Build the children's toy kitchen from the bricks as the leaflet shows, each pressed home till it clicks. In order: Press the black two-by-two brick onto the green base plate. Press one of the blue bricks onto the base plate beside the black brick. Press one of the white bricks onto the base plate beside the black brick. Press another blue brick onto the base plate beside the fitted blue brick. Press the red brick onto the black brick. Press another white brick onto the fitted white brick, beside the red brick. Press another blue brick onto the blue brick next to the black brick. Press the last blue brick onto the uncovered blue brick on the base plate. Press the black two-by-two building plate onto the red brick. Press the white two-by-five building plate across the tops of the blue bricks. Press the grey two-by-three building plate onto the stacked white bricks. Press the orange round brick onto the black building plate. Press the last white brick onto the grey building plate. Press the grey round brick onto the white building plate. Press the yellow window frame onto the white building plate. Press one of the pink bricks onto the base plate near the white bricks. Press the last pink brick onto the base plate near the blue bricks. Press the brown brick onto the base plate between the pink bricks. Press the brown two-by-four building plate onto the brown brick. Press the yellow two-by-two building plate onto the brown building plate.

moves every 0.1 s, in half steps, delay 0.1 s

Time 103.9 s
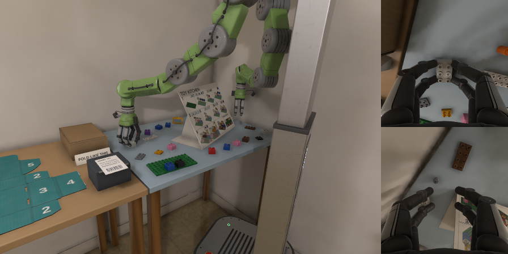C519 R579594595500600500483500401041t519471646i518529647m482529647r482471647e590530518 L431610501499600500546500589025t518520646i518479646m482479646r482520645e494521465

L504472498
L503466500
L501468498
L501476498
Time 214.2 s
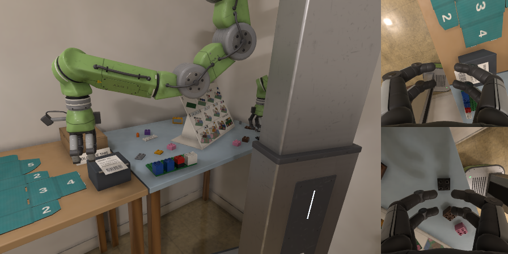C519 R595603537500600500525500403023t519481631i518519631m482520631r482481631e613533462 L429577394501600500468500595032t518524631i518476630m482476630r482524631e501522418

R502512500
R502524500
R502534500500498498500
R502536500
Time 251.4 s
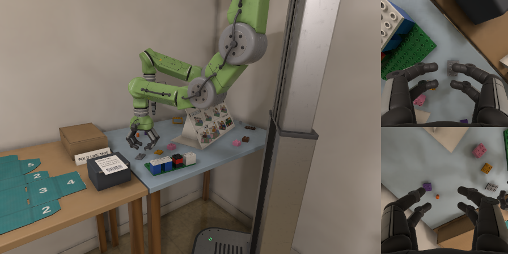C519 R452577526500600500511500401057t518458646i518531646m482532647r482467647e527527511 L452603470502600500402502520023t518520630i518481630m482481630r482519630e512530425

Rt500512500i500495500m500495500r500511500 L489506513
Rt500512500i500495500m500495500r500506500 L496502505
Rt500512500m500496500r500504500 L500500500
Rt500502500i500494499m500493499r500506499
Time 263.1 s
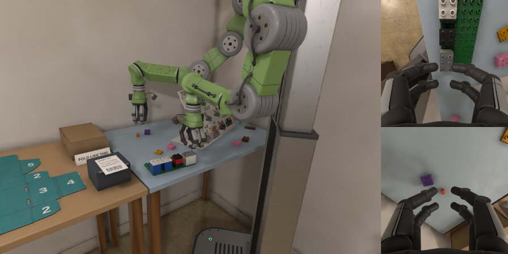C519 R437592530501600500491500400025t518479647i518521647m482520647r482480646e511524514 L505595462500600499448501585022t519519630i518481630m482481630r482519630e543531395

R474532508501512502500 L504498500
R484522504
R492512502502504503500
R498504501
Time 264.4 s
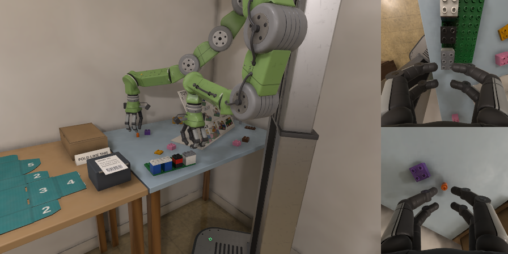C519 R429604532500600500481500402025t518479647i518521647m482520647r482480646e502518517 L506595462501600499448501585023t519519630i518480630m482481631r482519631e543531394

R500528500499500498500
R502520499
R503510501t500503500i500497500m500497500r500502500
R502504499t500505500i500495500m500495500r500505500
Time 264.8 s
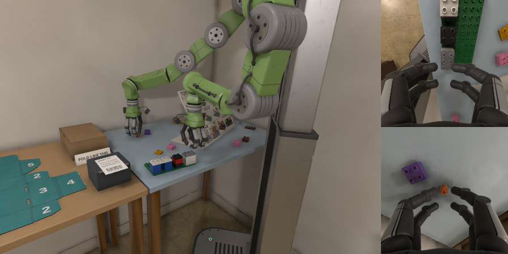C519 R429610532501600500481500402025t518479647i518521647m482520647r482480646e497515518 L506595462501600499448501585023t519519630i518480630m482481631r482519631e543531394

R502502499m500495500
Rt500505500i500495500m500495500r500505500
Rt500505500i500495500m500495500r500505500
Rt500505500i500495500m500495500r500505500
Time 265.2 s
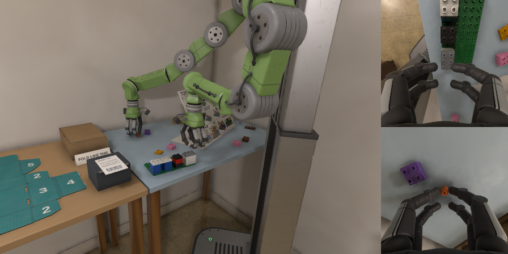C519 R429611532501600500481500402013t518486647i518515647m482514647r482486646e497514518 L506595462501600499448501585023t519519630i518480630m482481631r482519631e543531394

Rt500499500i500500499m500494500r500505500
Rt500499499i500500499m500494499r500505500
Rm500494500r500505500
Rm500495500r500505500
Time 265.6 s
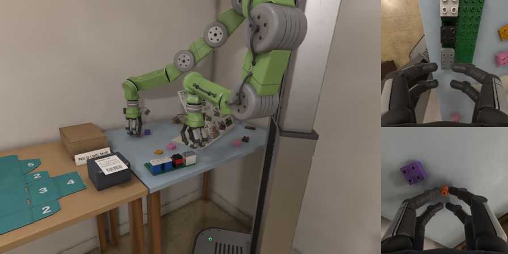C519 R429611532501600500481500402014t518485646i518515646m482508646r482491647e497514518 L506595462501600499448501585023t519519630i518480630m482481631r482519631e543531394

Rm500499500r500503500
Rt500508498i500489496m500490495r500510495
Rt500515494i500478490m500480488r500520488
R502492499t500520491i500472486m500473483r500527483
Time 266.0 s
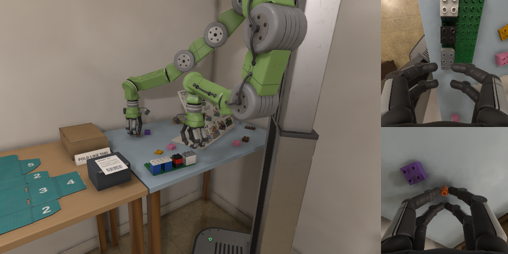C519 R429611532501600500481500402011t518487646i518513646m482505646r482494646e497514518 L506595462501600499448501585023t519519630i518480630m482481631r482519631e543531394

R502486499i500473486
R504478500t500519490i500473486
R504470500m500474484
R502466499
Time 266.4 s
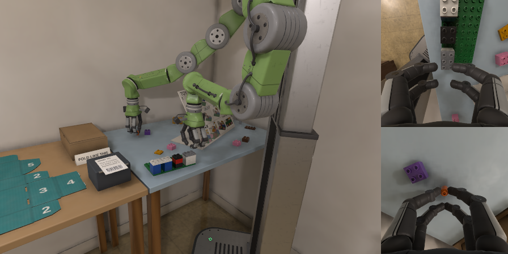C519 R429606533501600500481500402009t518488646i518513646m482505645r482495645e500517517 L506595462501600499448501585023t519519630i518480630m482481631r482519631e543531394

R502468499
R502476499
R502484499
R502492499500500500500
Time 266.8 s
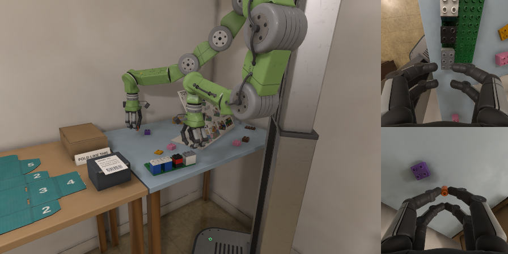C519 R429601532501600500481500402009t518488646i518513646m482505645r482495645e501518517 L506595462501600499448501585023t519519630i518480630m482481631r482519631e543531394

hold
hold
hold
R502494499500498500500 L497498495
R502486499500496500500 L489498488500496500500
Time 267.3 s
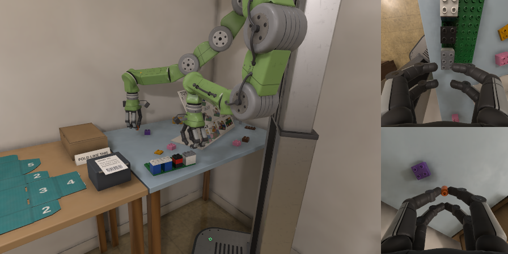C519 R429601532500600500482500402009t518488646i518513646m482505645r482495645e502518517 L506595461501600499448501585023t519519630i518480630m482481631r482519631e543531394

R503474498500494500500 L473496476500492500500
R503464498501492502500 L458494467500490500500
R502462499501490502500 L444492454500486500500
R502464499502490499500 L432490445500482500500
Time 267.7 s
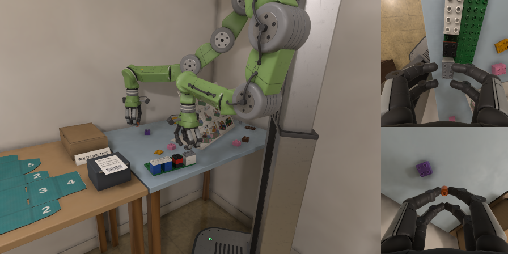C519 R429594532499600500488500401009t518488646i518513646m482505645r482495645e504519516 L497594454502600500441501581023t519519630i518480630m482481631r482519631e546530396

R502472499502492499500 L423488438499480503500
R502482499 L418486437499480503500
R501490502500498500500 L418486437498480501500
L417486435498480501500
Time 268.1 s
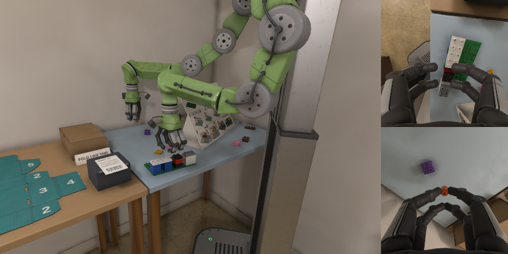C519 R429590533500600501491501400009t518488646i518513646m482505645r482495645e504519516 L480591441502600501430501571023t519519630i518480630m482481631r482519631e546530402

R502498499 L417488435498480501500
L417488435497480502500
L417488435497480502500
L417490435498480501500
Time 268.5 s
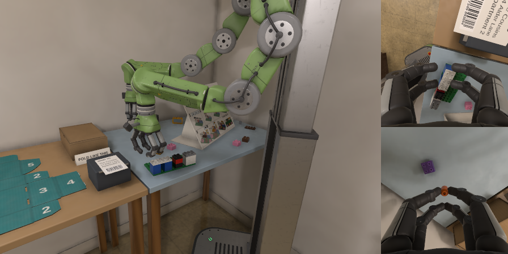C519 R429590533500600501492501400009t518488646i518513646m482505645r482495645e504519516 L462589427502600500420501560023t519519630i518480630m482481631r482519631e536530408

L415490436499478503500
L417490435499478503500
L417492435498480501500
L418492437498480501500
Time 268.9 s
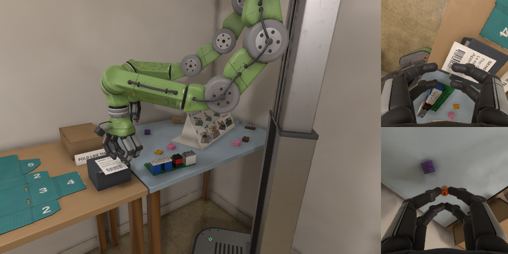C519 R429590532500600501492501400009t518488646i518513646m482505645r482495645e504519516 L443588412502600501412501547023t519519630i518480630m482481631r482519631e520529409

L418490437498480501500
L419490436498480501500
L425492441499482503500
L433492448499484503500
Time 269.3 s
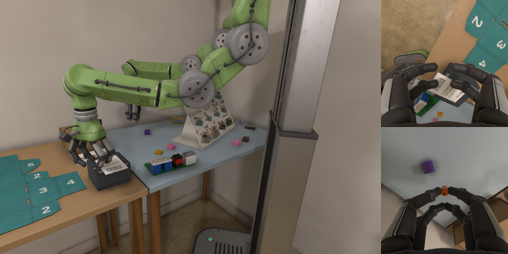C519 R429590532500600501492501400009t518488646i518513646m482505645r482495645e504519516 L426586399502600501406501533023t519519630i518480630m482481631r482519631e502525405

L445492456498486501500
L457494465498488501500
L471496477499492503500
L482496485499496503500
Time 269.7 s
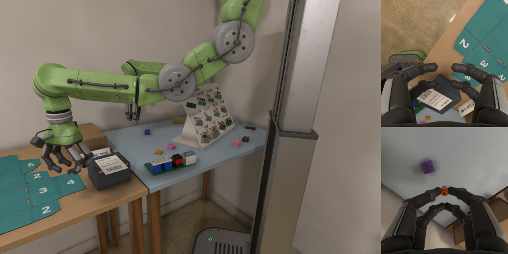C519 R429590532500600501492501400009t518488646i518513646m482505645r482495645e505519516 L416586391502600501403501525023t519519630i518480630m482481631r482519631e491520401

L492496493
L499496498498498501500
L503498501
hold
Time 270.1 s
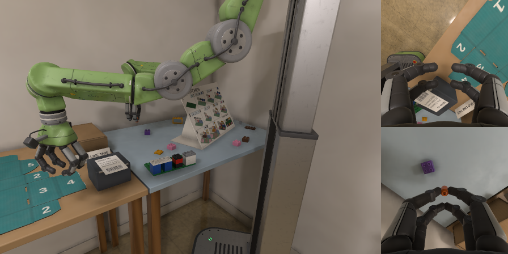C519 R429590532500600501492501400009t518488646i518513646m482505645r482495645e505519516 L414585389501600500403501523023t519519630i518480630m482481631r482519631e490520401

hold
hold
hold
L504498502
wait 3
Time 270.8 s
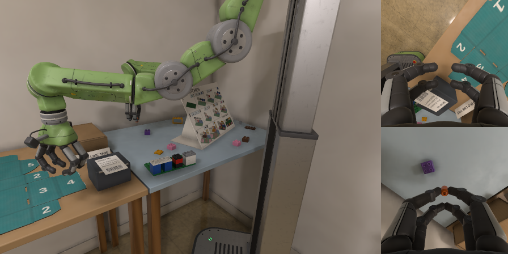C519 R429590532500600501492501400009t518488646i518513646m482505645r482495645e505519516 L414585390501600500403501523023t519519630i518480630m482481631r482519631e490520401

B500500498
B500498491
B501496480
B501493469
B502491459
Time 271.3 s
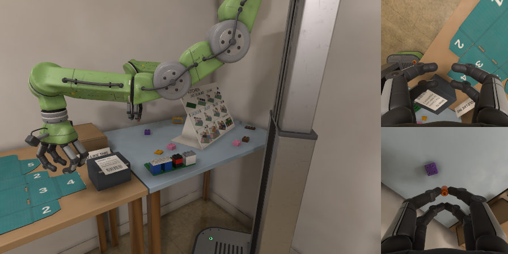C519 R432590538500600501488501401009t518488646i518513646m482505645r482495645e508519521 L412585396501600500404501527023t519519630i518480630m482481631r482519631e488520407

B502489451
B502488443
B502486436
B502485430
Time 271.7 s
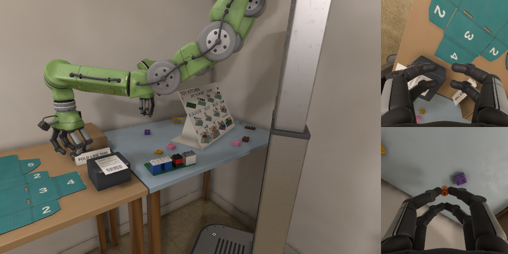C519 R447590564500600501472501404009t518488646i518513646m482505645r482495645e521519535 L405585427501600500409501542023t519519630i518480630m482481631r482519631e482520426

B502484426
B502483423
B502483421
B502483420
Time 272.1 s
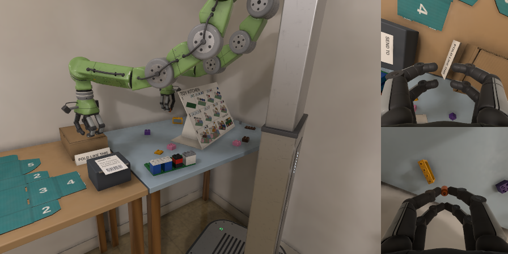C519 R472590590500600501454501411009t518488646i518513646m482505645r482495645e536519546 L404585464501600500419501559023t519519630i518480630m482481631r482519631e479520446

B502483421
B502483423
B502484427
B502486433
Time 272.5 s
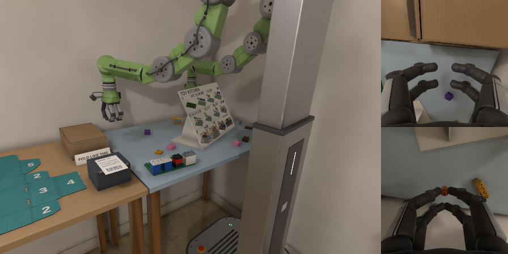C519 R513590618500600500432500427009t518488646i518513646m482505645r482495645e566519560 L414585515501600499438501578023t519519630i518480630m482481631r482519631e482520480

B502487440
B501489447
B501490456
B501492464
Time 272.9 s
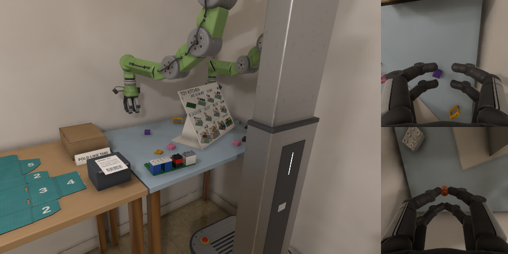C519 R544590630500600500420500440009t518488646i518513646m482505645r482495645e584519563 L428585546501600499452501588023t519519630i518480630m482481631r482519631e488520498

B501495474
B501497485
hold
hold
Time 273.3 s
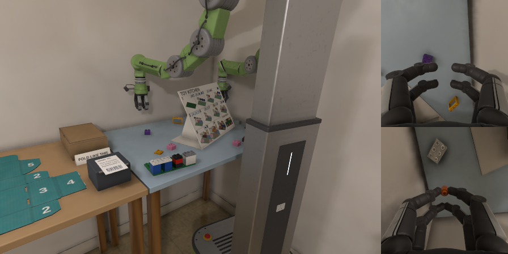C519 R556590634500600500416500445009t518488646i518513646m482505645r482495645e590519564 L435585557500600499458501591023t519519630i518480630m482481631r482519631e491520504

hold
hold
hold
hold
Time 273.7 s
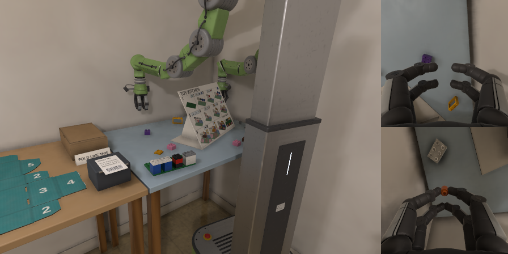C519 R555590633501600501417501445009t518488646i518513646m482505645r482495645e589519564 L434585557501600499458501591023t519519630i518480630m482481631r482519631e491520504

hold
hold
hold
R505498491
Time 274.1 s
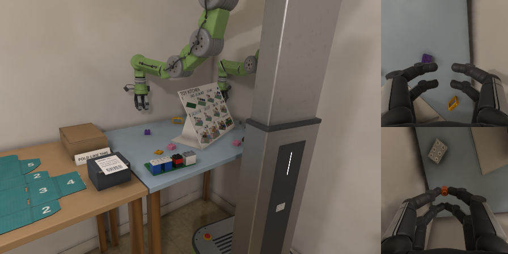C519 R556590633500600500417501445009t518488646i518513646m482505645r482495645e589519564 L435585557501600499458501591023t519519630i518480630m482481631r482519631e491520504

R511498479
R520498462
R530496448
R547496432
